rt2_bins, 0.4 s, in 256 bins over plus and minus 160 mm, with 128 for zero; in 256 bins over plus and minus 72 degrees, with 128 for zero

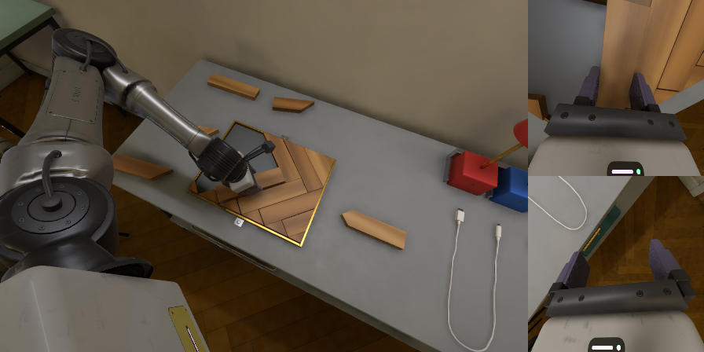R 415 -385 166, 48 -7 -88, -16 -99 0, 94. L 326 307 48, 37 -10 -92, -26 -97 0, 48. Base. Head 56 63. Camera 195 52 650, 25 37 -89, 83 -56 0

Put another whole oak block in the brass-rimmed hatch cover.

0 128 128 128 128 128 128 0 127 127 123 128 128 128 146 128 128 128 128 128
